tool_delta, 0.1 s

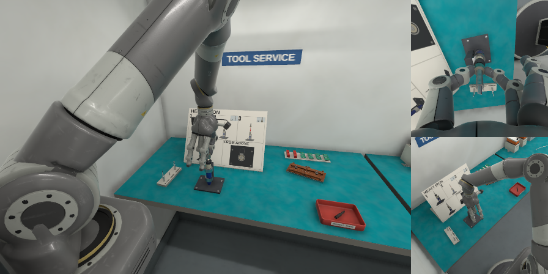R -12 418 721, 0 100 0, -50 0 -86, 17, tips 0 -21 175, 30 95 176, 0 19 177, -30 94 176. Base. Camera 590, -2 43 90, 100 5 0

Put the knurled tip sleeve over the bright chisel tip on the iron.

R501501504501499522486t500519492i500501500m500471486r500500500 B500500500
